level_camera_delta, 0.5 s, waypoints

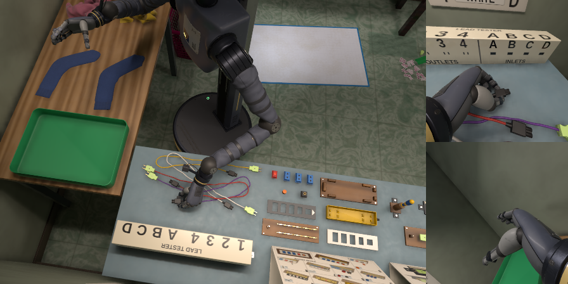R -507 951 811, -6 6 -100, -96 -28 4, 96, tips 15 -12 123, 21 106 124, 4 106 125, -13 107 122, -28 104 102. L -115 1367 312, -63 77 -4, -7 0 100, 6, tips 15 -31 124, 15 -61 125, 6 -44 70, -10 -40 62, -21 -40 56. Base. Camera 1383, 2 92 40, 100 -2 0

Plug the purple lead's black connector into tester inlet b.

R500500500 L500474500500500500494t502480493i503519493m500500495r500500495l500499497 B500500500
